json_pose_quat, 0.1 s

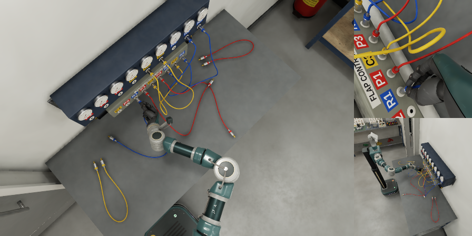R 685 -438 167, 100 -2 0, -1 -54 -84, 0, tips 15 40 124, 21 54 125, 3 55 124, -10 40 66, -21 39 60. Base. Camera 327 -328 1322, 16 -15 -97, -69 -72 0
{"arm": {"position": [0.685, -0.438, 0.167], "rotation": [0.334, -0.618, 0.344, -0.623], "gripper": 0.000, "thumb": [0.015, 0.040, 0.124], "index": [0.021, 0.054, 0.125], "middle": [0.003, 0.055, 0.124], "ring": [-0.010, 0.040, 0.066], "little": [-0.021, 0.039, 0.060]}, "base": [0.000, 0.000, 0.000]}

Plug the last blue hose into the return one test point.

{"arm": {"position": [0.690, -0.438, 0.169], "thumb": [0.013, 0.043, 0.123], "middle": [0.004, 0.052, 0.122], "little": [-0.022, 0.039, 0.060]}}
